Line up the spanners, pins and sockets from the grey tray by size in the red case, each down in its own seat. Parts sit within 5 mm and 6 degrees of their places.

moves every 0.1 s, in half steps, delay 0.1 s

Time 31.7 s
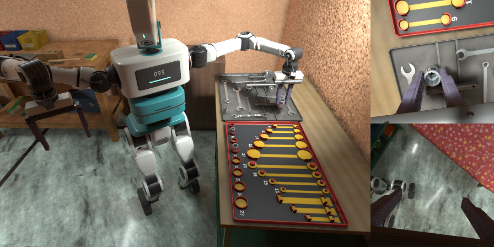C538 R389633400500600500410500457128e334583448 L617675504500600500400500506034e575612567

L428494407
L428498407
L430498406498502501500
L431500408
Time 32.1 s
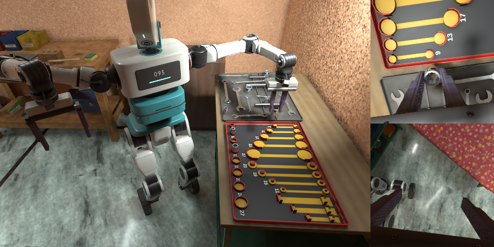C538 R389633400500600500410500457128e334583448 L602673483500600501400500506034e581613557

L429500409
L428498407e522504416
L428498407e517498411
L430498406
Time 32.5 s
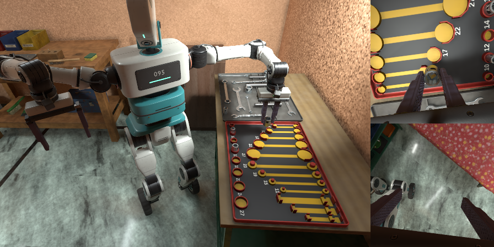C538 R389633400500600500410500457128e334583448 L587673463500600500400500507034e586614540

L430500406
L430500406498502501500
L429498409
L429498409
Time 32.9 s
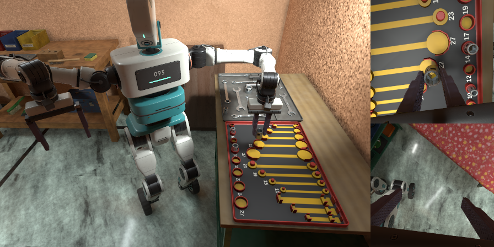C538 R389633400500600500410500457128e334583448 L572674442500600500400500508034e587614518

L430498406
L430500406
L429504409
L432508412500502500500e450492408
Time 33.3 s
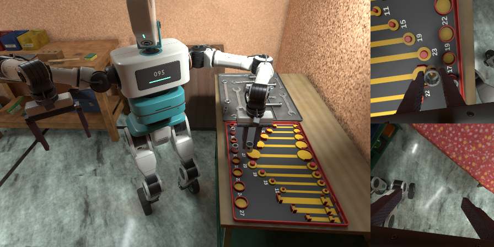C538 R389633400500600500410500457128e334583448 L558674424500600500400500508034e581615495

L441520421e451498423
L452532436
L473538464497500499500
L490532487
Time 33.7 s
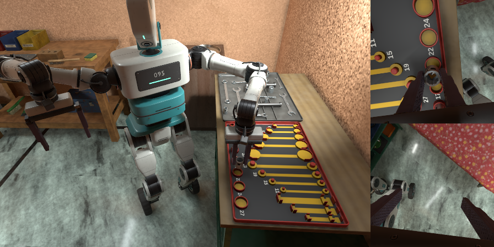C538 R389633400500600500410500457128e334583449 L544679406500600501400500509034e570615477

L499518498
hold
hold
hold
hold
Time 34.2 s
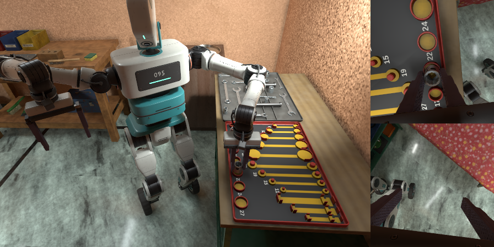C538 R389633400500600500410500457128e334583449 L544683405500600500400500508034e569618476

L503504501
L503510501502500499500
L502518499
L500520500
L500518500
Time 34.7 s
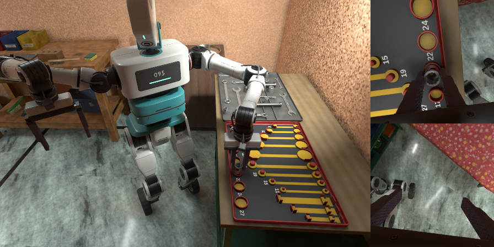C538 R389633400500600500410500457128e334583449 L544685405500600501400500509034e569619476

L500512500
L500508500
L500506500500500500510
L500502500500500500507
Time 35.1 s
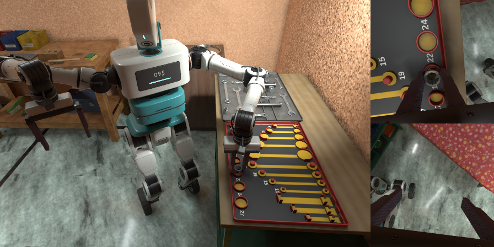C538 R389633400500600500410500457128e334583449 L544688405500600501400500509034e569620476

hold
hold
hold
L500494500
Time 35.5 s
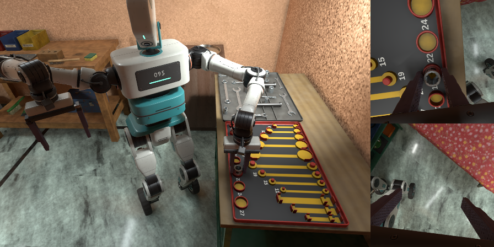C538 R389633400500600500410500457128e334583449 L544688405500600501400500508041e569620476

L500484500
L500470500
L502460504
L510452513
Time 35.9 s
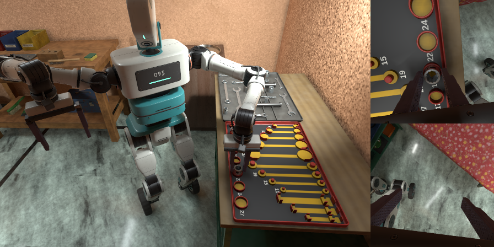C538 R389633400500600500410500457128e334583449 L544685405500600501400500509041e569619476

L521452528
L541460554
L560474576501500502487
L570486589
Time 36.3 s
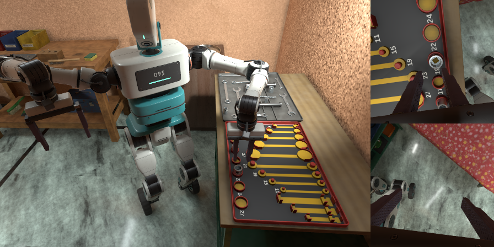C538 R389633400500600500410500457128e334583449 L547676410501600500400501509041e574614482

L572494593
L572500593
L572502593
L572500593
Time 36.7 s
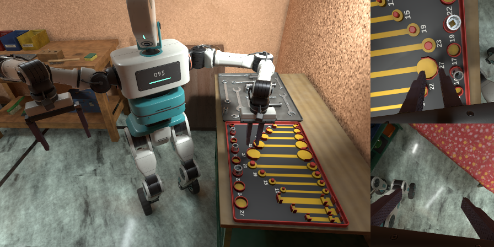C538 R389633400500600500410500457128e334583449 L564673432500600500400500509028e584615504

L571500591
L571500591500498500500
L572500593e500490598
L572500593
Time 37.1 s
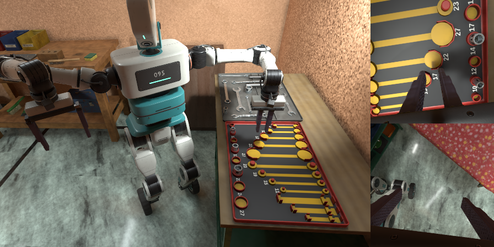C538 R389633400500600500410500457128e334583449 L580673452500600500400500508028e587615527

L571500591
L571502591
L572500593
L572500593
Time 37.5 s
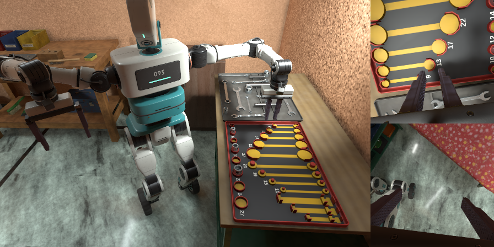C538 R389633400500600500410500457128e334583448 L595674473500600500400500508028e584613547

L572500593
L571500591
L571500591
L571500591
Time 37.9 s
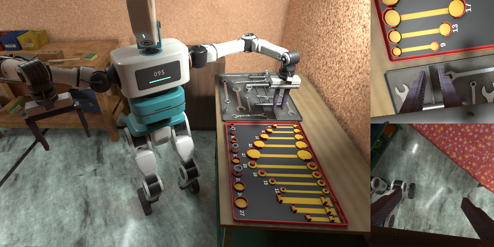C538 R389633400500600500410500457128e334583448 L611674493499600500400499508028e579612561

L572500593e485502531
L572502593
L570508589
L564520579501498497500
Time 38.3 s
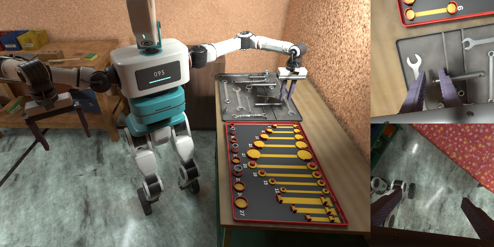C538 R389633400500600500410500457128e334583448 L626674514499600500400499508028e575612568

L552528567
L534532542
L515530519
L504518505
